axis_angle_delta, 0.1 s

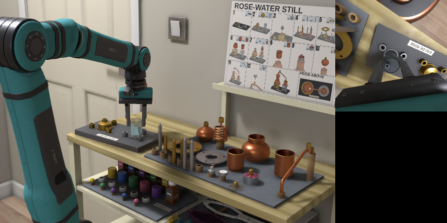R 425 181 73, 0 1 -100, -79 62 1, 41. Camera -443 -1133 598, 58 76 -29, 80 -61 0

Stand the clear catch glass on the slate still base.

position: 0.0 0.0 -0.6; gripper: 3.7
